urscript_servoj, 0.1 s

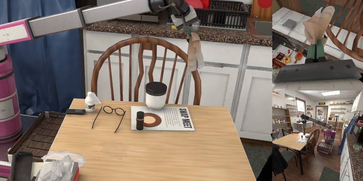R joints 15 108 308 317 28 -91 61, 1075 -224 1126, 37 39 -84, -85 -22 -47, 2. Camera 1086 -1605 1533, -15 88 -46, 98 18 3
servoj([0.2698, 1.8865, 0.308, 0.317, 0.4945, -1.5933, 1.0610])
rq_move(249)

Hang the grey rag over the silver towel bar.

servoj([0.2318, 1.8806, 0.315, 0.324, 0.5614, -1.5385, 1.0259])
rq_move(255)
